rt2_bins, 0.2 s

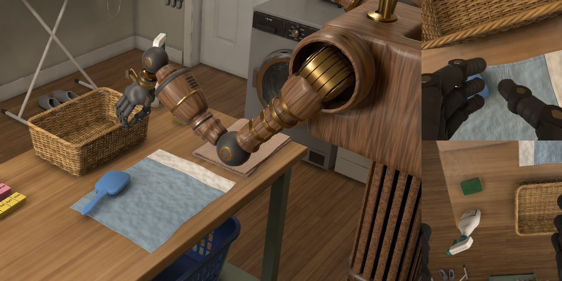R 672 31 506, 0 0 -100, 0 100 0, 126, tips 0 -75 145, 23 74 147, 0 74 147, -23 74 147. L 663 315 182, 35 11 -93, -30 -93 -23, 13, tips 0 16 145, 23 -15 147, 0 -15 147, -23 -14 147. Camera -537 1539 1129, 51 -70 -51, -79 -61 5

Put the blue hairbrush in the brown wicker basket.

0 128 128 128 128 128 128 0 128 128 128 128 128 128 128 128 128 128 128 128 128 128 128 128 128 128 248 128 126 128 128 131 128 128 131 128 128 131 128
